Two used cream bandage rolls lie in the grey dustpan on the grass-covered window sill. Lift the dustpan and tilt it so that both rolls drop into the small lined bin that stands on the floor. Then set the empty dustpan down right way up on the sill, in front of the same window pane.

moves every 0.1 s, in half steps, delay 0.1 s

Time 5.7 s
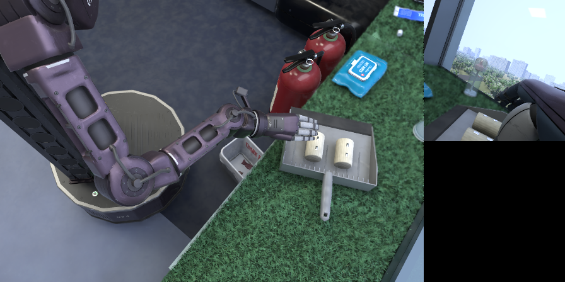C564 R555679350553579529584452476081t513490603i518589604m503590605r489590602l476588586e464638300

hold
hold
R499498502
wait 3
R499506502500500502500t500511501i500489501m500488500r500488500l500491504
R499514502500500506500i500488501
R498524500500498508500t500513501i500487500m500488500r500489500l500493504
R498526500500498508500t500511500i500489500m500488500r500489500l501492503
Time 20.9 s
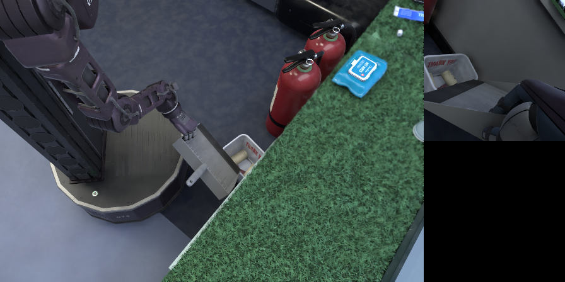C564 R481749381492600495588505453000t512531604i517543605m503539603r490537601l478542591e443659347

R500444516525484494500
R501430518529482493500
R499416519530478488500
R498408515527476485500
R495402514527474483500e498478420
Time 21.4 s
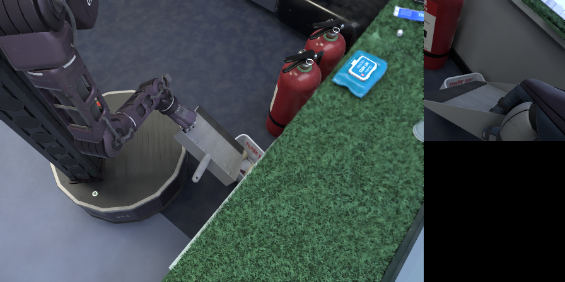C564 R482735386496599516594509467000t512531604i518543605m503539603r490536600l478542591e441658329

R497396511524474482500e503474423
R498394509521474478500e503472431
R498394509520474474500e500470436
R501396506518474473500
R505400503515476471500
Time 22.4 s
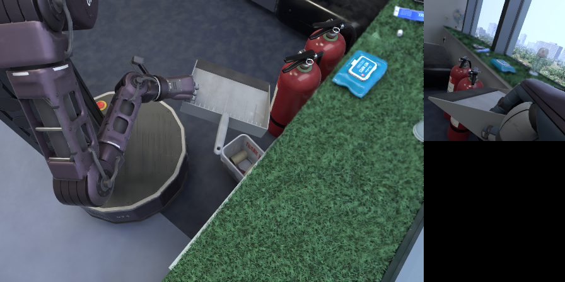C564 R490687385523586546595470509000t513531604i517544606m503538602r491533598l478542591e447641297

R601496452494498477500
R603502449496500483500i499481491r500498498
R603504449497502486500e534478489
R602506445497502488500t496529484i499480490r500501500e535480493
R601506443497502488500e530486497
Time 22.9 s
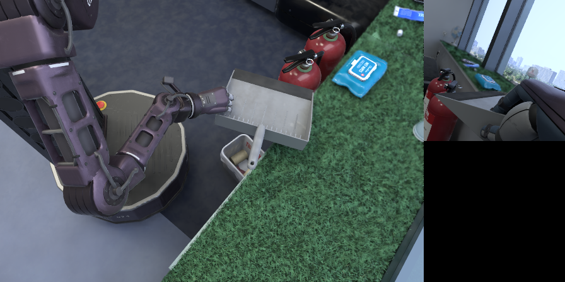C564 R516687373535583543589456511000t514531604i518545606m504537602r491532598l478542591e455636293

R601506442498504490500i498482491r500498499e525492502
R601506442500504494500r500499499e524496506
R597508443503504497500e524500513
R591510444506506500500t495529484i499481491r501496498e521508519
R582508448507506502500r499504502e517514525
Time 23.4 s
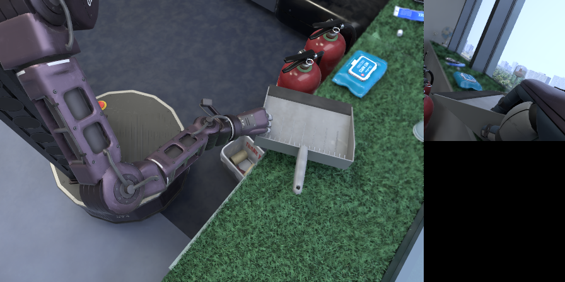C564 R541689358539581544588453509000t514532604i517545606m504537602r491533598l478542591e462635296

R567508454509506504500e511520528
R548508463507506504500
R532506473507504502500
R517502485
R505500495502502500500
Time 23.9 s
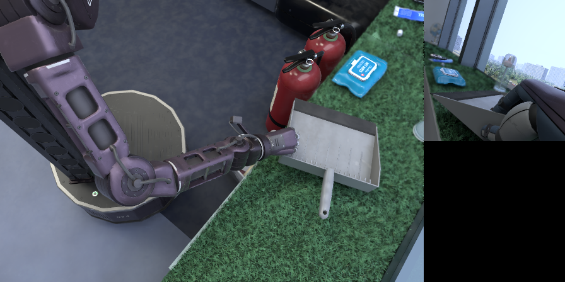C564 R554692349538580548590456502000t514532604i517545606m504537602r490537600l478542591e463638300

hold
hold
hold
hold
R499494502
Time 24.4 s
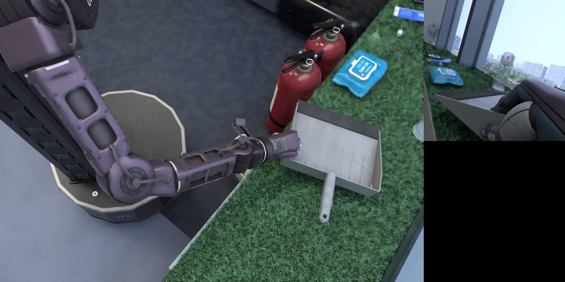C564 R555692348537579548590457501000t514532604i517545606m504538602r490537600l478542591e463639302

R497492503
hold
hold
hold
R504506507499500494500
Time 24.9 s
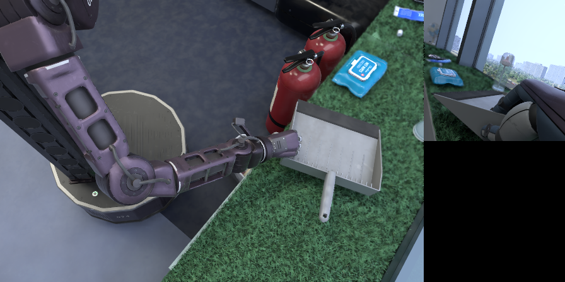C564 R554692348537579548590457501000t514532604i517545606m504538602r490537600l478542591e463638301

R511518512496500491500
R511534512495500489500
R511542510495500489500
R504544507496502491500
R503534505
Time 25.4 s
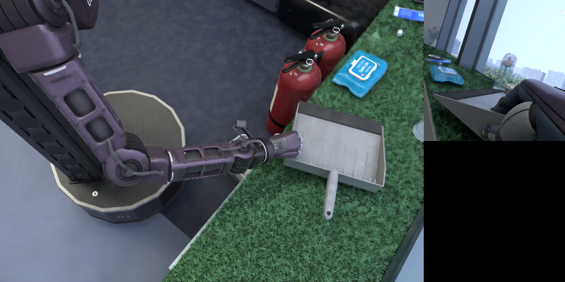C564 R557698350541578547588452502000t514532604i517545606m503538602r490537600l478542591e459650317

R504524501
R503518503499500496500t494529484i499480490m501489492
R501510504
R499504502498500499500t498522490i499485493m501491494
Rt497508497i500495498m500497498
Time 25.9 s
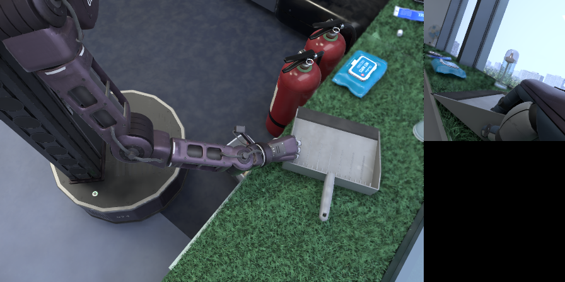C564 R558705351544577546587450502000t514532604i517545606m504538602r490537600l478542591e460653328

Rt499499500i499501500m500501500r500501500l500501500
Rt498497500i496503500m500504501r500504500l500503500
Rt498495500i499505500m500505500r500506500l499505500
Rt498487500i500514500m499517502r499519502l499515501
Rt498488500i500512499m500514501r499516502l499512501
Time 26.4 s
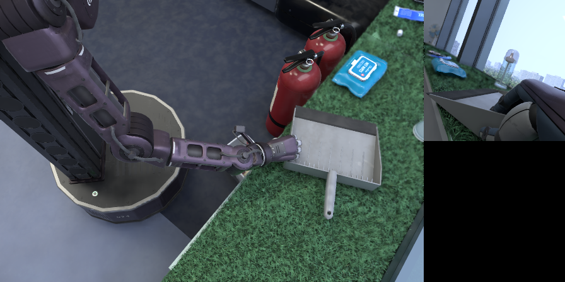C564 R558705351544578545587450503004t515528604i517548606m504541603r490540600l478545591e460653328

Rt499494500i500508499m500513502l500509500
Rt499500500i500502499r500506501l500506500
Rr500504501
hold
Rm500501500
hold
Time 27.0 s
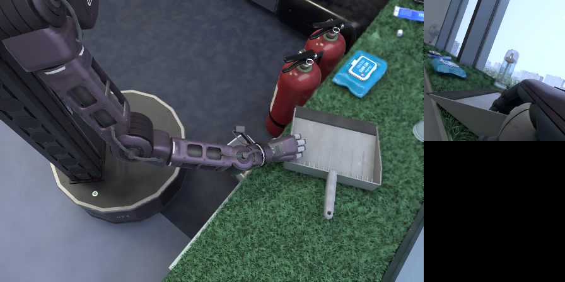C564 R558705351544578545586450503027t512520604i517559605m503559605r489559602l476560592e460653328

hold
hold
hold
R500500500
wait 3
R500486500t500496500i500504500m500505500r500505500l500505500
R500468500
R500446500
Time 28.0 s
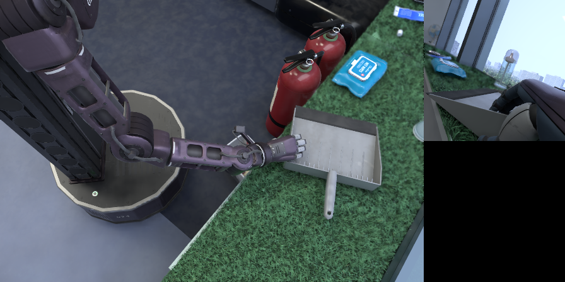C564 R558703350544578545586450502030t512518604i517561605m503561605r489561603l476563592e459653325

R499430502497500497500t500494500i500505500m500505500r500505500l500505500
R494420510493498489500t500483500i500517500m500516500r500516500l501513499
R485420516490498484500t500475499i500525499m500524500r501522501l500519495
R480426518487500483500t500479499m500520500r500520499l501514495
R477432514485500481500m500512500r500512499l500510495
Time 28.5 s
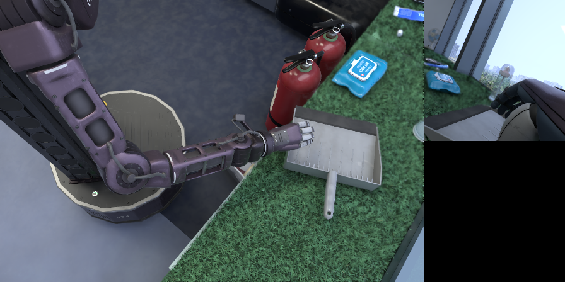C564 R557686352550577541582444506073t512497605i517583605m503582606r490582604l477580590e463639301

R481444515485500483500l500506497
R486456512488498486500l499505498
R494472508
R497488505497500497500
hold
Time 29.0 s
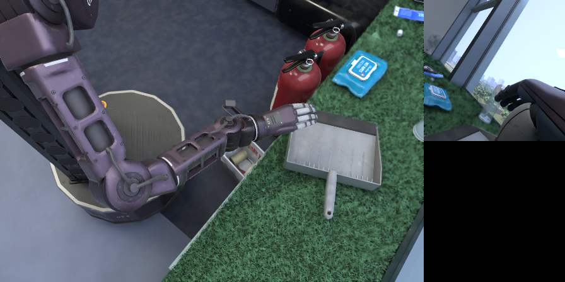C564 R554675354558574534576436511081t512490603i517589604m503590606r489590602l477586587e463634296

hold
hold
hold
hold
hold
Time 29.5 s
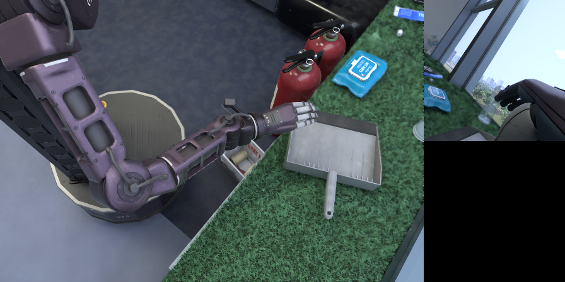C564 R554675354558574533576436511081t512490603i517589604m503590606r489590602l477586587e463634296

hold
hold
hold
hold
hold
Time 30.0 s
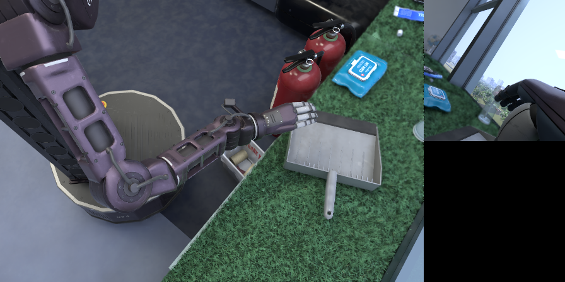C564 R554675354558574533576436511081t512490603i517589604m503590606r489590602l477586587e463634296

done
